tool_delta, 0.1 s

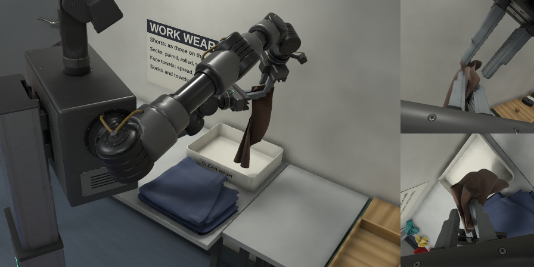R 255 693 1408, -14 93 35, 34 38 -86, 26. L 247 725 1415, 93 -3 38, 38 0 -93, 7. Base. Camera 1847, 3 54 84, 100 -5 0

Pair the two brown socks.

R499500488500500499505 L500501500500500500493 B500500500
